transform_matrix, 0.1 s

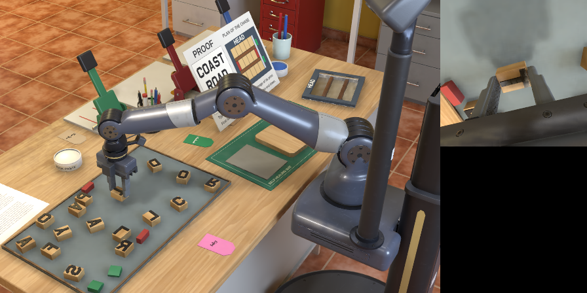R 613 366 55, 1 0 -100, -100 -1 -1, 41. Base. Camera -412 1383 1189, 45 -68 -57, -83 -55 0
matrix: 0.006 -1.000 0.007 0.613 -1.000 -0.006 0.003 0.366 -0.003 -0.007 -1.000 0.055; gripper: 0.041
base: 0.000 0.000 0.000

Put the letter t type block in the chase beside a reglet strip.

matrix: 0.076 -0.997 0.006 0.608 -0.997 -0.076 0.002 0.348 -0.002 -0.006 -1.000 0.082; gripper: 0.035
